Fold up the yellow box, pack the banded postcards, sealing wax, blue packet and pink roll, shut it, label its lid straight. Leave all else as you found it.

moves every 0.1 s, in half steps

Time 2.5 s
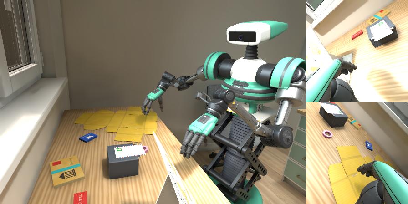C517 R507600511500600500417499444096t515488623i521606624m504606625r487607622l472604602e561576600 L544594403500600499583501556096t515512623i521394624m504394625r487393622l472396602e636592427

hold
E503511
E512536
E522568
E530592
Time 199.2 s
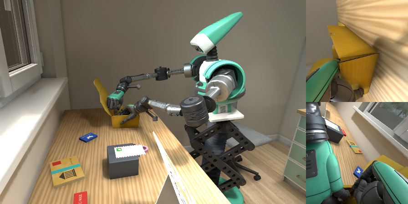C517 R451602502491596475466474410000t521544580i517548624m506544575r490540566l478538560e519559597 L460615501425564484510487401008t516465624i523441625m504444626r488446621l472446610e543563417

Ri499504501 Lt500505500i500495500m500493500r500493500l500494500
Lt500510500i500488500m500488500r500488500l501489500
Ri499504501l500501499 L498500498t500514500i499485500m500487499r500484500l500482500
Ri499505502 L512482502t499514500i499486500m500486499r500483500l500482500
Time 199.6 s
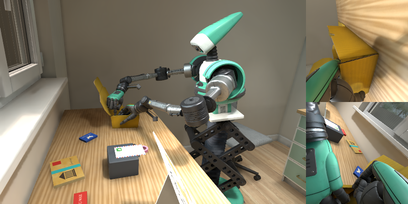C517 R451602502490596475466474410000t521544580i517550625m506544575r490540566l478538560e519559597 L461615501424563484510488401029t516475624i522430625m504432625r488433621l473433610e543563416

Ri499505502 L526460504i499493500l500487499
Ri499503501 L534448508
Ri499500500 L534446506502498496500l500498500e508472486
Rl500500501 L532448500508492488500
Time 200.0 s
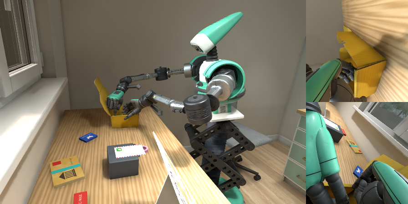C517 R451602502490596476466474410000t521544580i517552626m506544575r490540566l478539559e519559597 L467607502424563484510488401046t515484624i522423625m504423625r488422621l473420609e545560413

Ri500498499 L528450494514486480500
Ri500497499 L520460490518482474500
Ri500498499 L514470488520482472500
Ri500496499l499500500 L510474486522482470500
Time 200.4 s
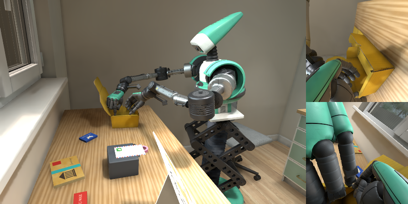C517 R451602502490596475466473410000t521544580i517551625m506544575r490540566l478539560e519559597 L474597501437576485520497402047t515484624i522423625m504423625r488422621l472420609e547555411

L508476484522480470500
Ri501496499 L508478484522480470500
Ri501496499 L506480486520482472500
Rl500500501 L504488490512488482500
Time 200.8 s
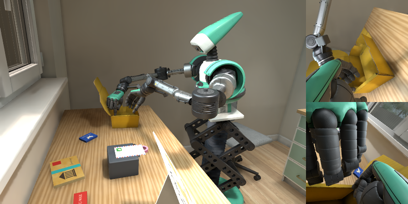C517 R451602502490596475466473410000t521544580i517549625m506544575r490540566l477539559e519559597 L477592498456589490533506406047t515484624i522423625m504423625r488422621l472420609e549552409

Ri500496499
Ri500496498
hold
Ri500498499
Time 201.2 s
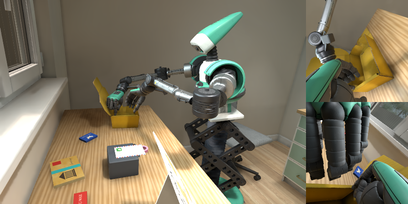C517 R451602501490596475466473410000t521544580i517548624m506544575r490540566l478539560e519559597 L477592497458591491535507407047t515484624i522423625m504423625r488422621l472420609e550552409

hold
L494504500
L492506500
hold
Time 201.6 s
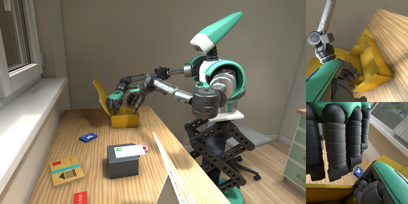C517 R451602501490596475466474410000t521544580i517548624m506544575r490540566l478539560e519559597 L477592497458590491535507407047t515484624i522423625m504423625r488422621l472420609e550552409

Ri500499500
hold
hold
Ri500497499
Lt502499500i500498500
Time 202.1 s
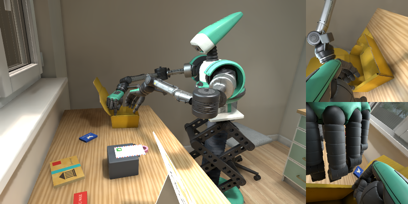C517 R451602502490596476466474410000t521544580i517549625m506544575r490540566l478539560e519559597 L477592497458590491535507407047t515484624i522423625m504423625r488422621l472420609e549552409

Lt523489500i500488500m500492502r500497501
R500530504 Lt546466490i502459491m500469502r499481501l498493499
Lt550446473i504449482m500449494r497458494l493480494
Ri501496499 Lt527435458i505453474m500438476r496445480l490469486
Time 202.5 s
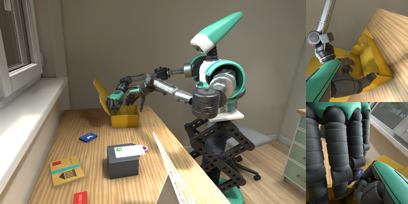C517 R451602502490596476466474410000t521544580i517549625m506544575r490540566l478539560e519559597 L477592497458590491535507407050t568443608i524376613m504380624r486390620l468406606e549552409

Lt495442459i503475482r496457477l491471483
Rl500500499 Lt486466475i501489490l494478482
Ri501495498 Lt492489491r499493494l498489489
Lt497504504i495515514m500513511r500503503l499496496
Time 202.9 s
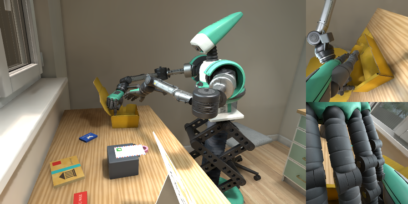C517 R451602502490596475466474410000t521544580i517549625m506544575r490540566l478539559e519559597 L477592497458590491535507407030t561399575i526359600m504349604r482357600l460379587e549552409

Lt495518512i490547528m499561522r502536520l501513510
Ri501494498 Lt484531513i491577525m501597495r505583509l508555516
Rl500500501 Lt472541504i497575509m502585459r507592467l516578489
Lt470538494i501545498m502543454r505559448l514562461
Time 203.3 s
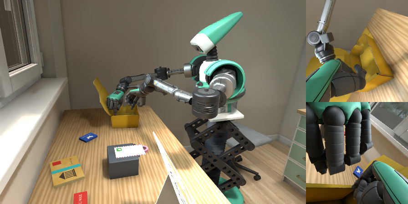C517 R451602502490596476466474410000t521544580i517548625m506544575r490540566l478539559e519559597 L477592497458590491535507407000t538436587i517442627m505453591r489454592l469451591e549552409

Lt479526495i501520496r503518460l512525460
Ri500495498 Lt490511496i500505499m501502493l503503480
Lt497503499m500500495r500500496l501500494
L494504504506500498500t498502499m500500496
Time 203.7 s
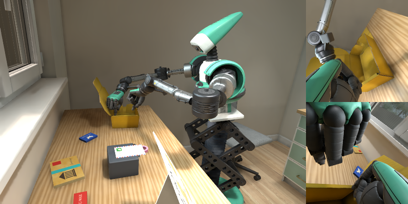C517 R451602501490596476466474410000t521544580i517548624m506544575r490540566l478539560e519559597 L477592497458590491535507407000t523454582i517450625m506456576r490460567l478461560e550552409

Ri500497499 L488510512520500494500t498502499i500502499
L484516518532498492500
L480518522538498492500t499501499
L482522520534498492500i500501500
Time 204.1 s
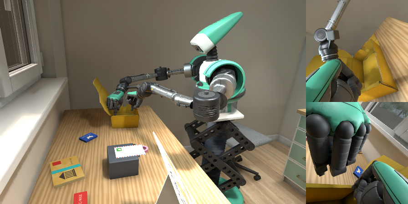C517 R451602501490596476466474410000t521544580i517548625m506544575r490540566l478539560e519559597 L474595502463592511537525411000t521456581i517452624m506457574r490460567l478462560e551555409

L486532512522498496500i500502500
L494536506510498498500i500501500
L496524502i500499500
Rl499500500
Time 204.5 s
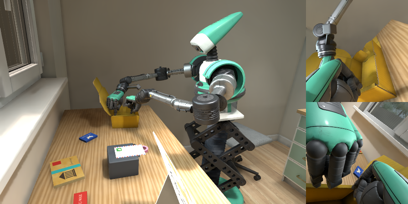C517 R451602501490596476466474410000t521544580i517548625m506544575r490540566l478539560e519559597 L473600503464592517538531413000t521456580i517453624m506457574r490460567l478462560e551558409

Li500499500
Li500498501
L496504500i500498501
L496510500
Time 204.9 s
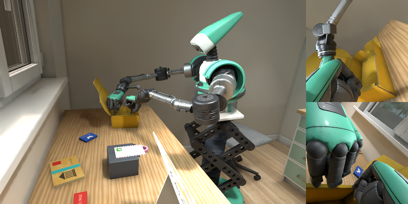C517 R451602501490596475466474410000t521544580i517548625m506544575r490540566l477539560e519559597 L473600503464592517538531413000t521456580i518453624m506457574r490460567l478462560e551558409

L498516500
L498516500
L498514498e500496498
L498514498
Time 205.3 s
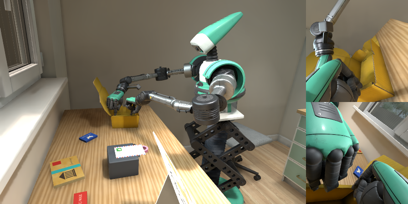C517 R451602502490596475466474410000t521544580i517548625m506544575r490540566l477539560e519559597 L474602504464592517538531413000t521456580i518452625m506457574r490460567l478462560e551558409

Ri500498499 L500514498i499500500
L500516498
Ri500498499 L498518496500500498500
Ri500499499 L498518496
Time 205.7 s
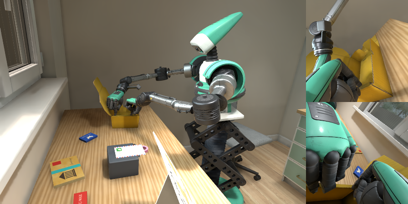C517 R451602502490596475466473410000t521544580i517548625m506544575r490540566l477539560e519559597 L474604504464592517538531413000t521456580i517449626m506457574r490460567l478462560e551558409

Ri500500499 L498514496i500504499
Li501505498
Ri499500500
Ri499501500
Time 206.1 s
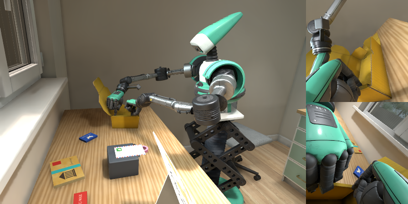C517 R451602502490596475466473410000t521544580i517549625m506544575r490540566l477539559e519559597 L474605503464592517538531413000t521456580i517451625m506457574r490460567l478462560e551559409

Li501505498
Ri499501500 L496498500
L494486504
Ri499502500 L494476502i500504499
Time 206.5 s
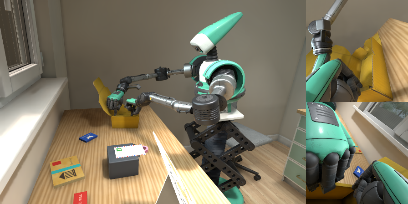C517 R451602502490596475466474410000t521544580i517549625m506544575r490540566l477539560e519559597 L474604503464592517538531413000t521456580i518453624m506457574r490460567l478462560e551558409

Rl499500501 L496474494i500502500
Ri499503500 L498480488
L498490490i500497501
Ri499503501 Li500498501
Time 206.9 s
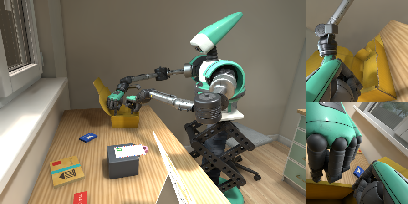C517 R451602502490596475466474410000t521544580i517549625m506544575r490540566l477538560e519559597 L474599502464592517538531413000t521456580i518454624m506457574r490460567l478462560e552557408

Ri499504501
Li499498501
Ri499502500
Ri499503500l500500499 L494504498500504500500
Ri499504501 L494506492500512500500
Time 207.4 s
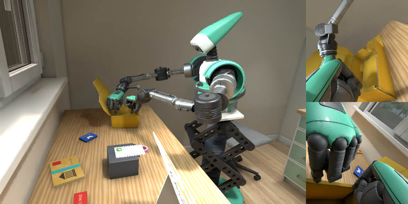C517 R451602502490596476466474410000t521544580i517549625m506544575r490540566l477538560e519559597 L474599502464592517537531413000t521456580i517453624m506457574r490460567l478462560e552557408

L492508488500514500500
L494512490500510498500
Rl499500500 L496514496
L498514500
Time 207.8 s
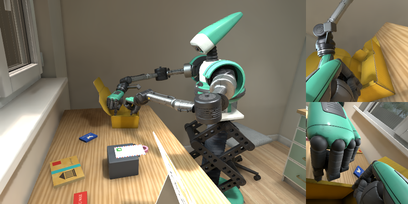C517 R451602502490596476466474410000t521544580i517549625m506544575r490540566l477539559e519559597 L474601500466592520531531410000t521456580i517453624m506457574r490460567l478462560e552557408

Ri499505501 L498512500
L498512498
L498512498
hold
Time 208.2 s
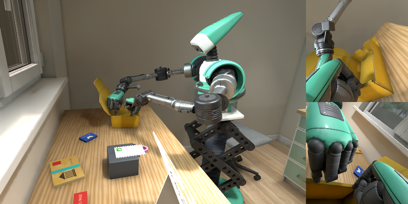C517 R451602502490596476466474410000t521544580i517550625m506544575r490540566l476538559e519559597 L474602501465592520531531410000t521456580i517452624m506457574r490460567l478462560e552557408

Rl500499501
Ri498505501
hold
Ri498506501 L496512498
L498516496
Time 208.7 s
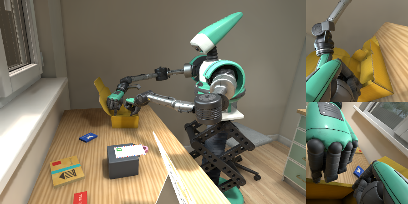C517 R451602502490596476466474410000t521544580i517550625m506544575r490540566l476537560e519559597 L474602501465592520531531410000t521456580i517452624m506457574r490460567l478462560e552557408

L498518496
Rl499501499 L498522496i500499500
L498524498
hold
